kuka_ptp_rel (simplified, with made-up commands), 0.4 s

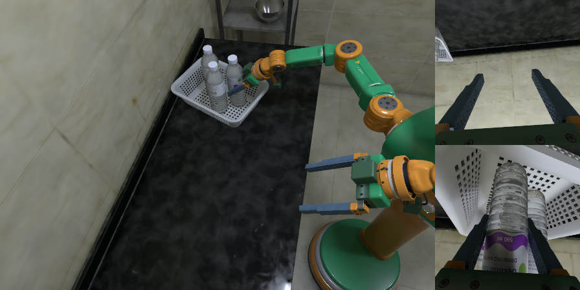R joints 88 116 -98 81 -107 39 -154, 237 -656 94, 42 -57 -71, 79 61 -2, 57. L joints 128 17 -76 98 -87 69 -131, 376 -101 359, 56 -57 -61, 71 70 0, 80. Torso joints 734. Camera 603 63 906, -19 -53 -83, -87 48 -11

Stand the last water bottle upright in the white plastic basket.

R: PTP_REL {A1 0.03, A2 -0.68, A3 -1.75, A4 -0.79, A5 -0.08, A6 -1.57, A7 0.62}
R: GRIP(45.0)
L: PTP_REL {A1 -0.03, A2 -0.41, A3 -0.12, A4 -0.47, A5 -0.06, A6 -0.04, A7 -0.12}
